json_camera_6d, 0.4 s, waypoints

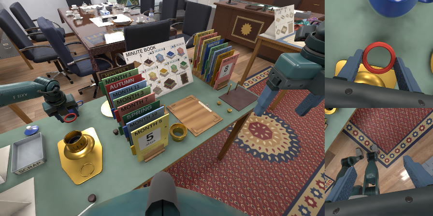R 262 4 326, 0 71 71, 100 0 0, 85. L -440 42 698, -12 57 81, 82 -40 41, 57. Base. Head 0 45. Camera 608, 0 -71 -70
{"right": {"position": [0.262, 0.004, 0.326], "rotation": [-0.003, -0.705, 0.709, 1.000, -0.003, 0.002], "gripper": 0.085}, "left": {"position": [-0.440, 0.042, 0.698], "rotation": [-0.560, -0.713, 0.423, 0.820, -0.402, 0.407], "gripper": 0.057}, "base": [0.000, 0.000, 0.000], "head": [0.001, 0.782]}

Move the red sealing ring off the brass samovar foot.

{"right": {"position": [0.262, 0.004, 0.325], "rotation": [-0.003, -0.706, 0.709, 1.000, -0.003, 0.002], "gripper": 0.085}, "left": {"position": [-0.356, 0.027, 0.571], "rotation": [-0.715, -0.618, 0.328, 0.683, -0.516, 0.517], "gripper": 0.047}, "base": [0.000, 0.000, 0.000], "head": [0.002, 0.781]}
